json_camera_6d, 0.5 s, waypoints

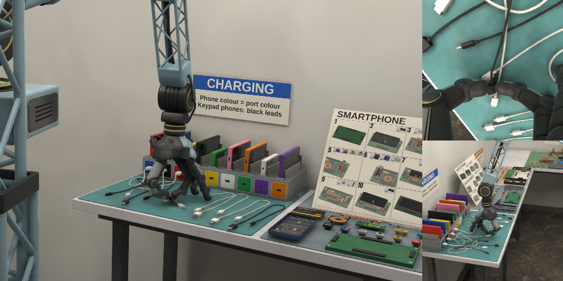R -112 156 1617, -7 98 16, 78 -5 62, 9, tips 0 -18 157, 30 107 170, 0 14 160, -30 106 171. Camera 495, 5 -98 -20
{"arm": {"position": [-0.112, 0.156, 1.617], "rotation": [-0.621, -0.173, 0.764, 0.780, -0.046, 0.624], "gripper": 0.009, "thumb": [0.000, -0.018, 0.157], "index": [0.030, 0.107, 0.170], "middle": [0.000, 0.014, 0.160], "ring": [-0.030, 0.106, 0.171]}}

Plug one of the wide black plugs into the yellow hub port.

{"arm": {"position": [-0.119, 0.151, 1.618], "rotation": [-0.608, -0.129, 0.783, 0.794, -0.122, 0.596], "gripper": 0.000, "thumb": [0.000, -0.015, 0.156], "index": [0.030, 0.099, 0.175], "middle": [0.000, 0.007, 0.156], "ring": [-0.030, 0.095, 0.176]}}
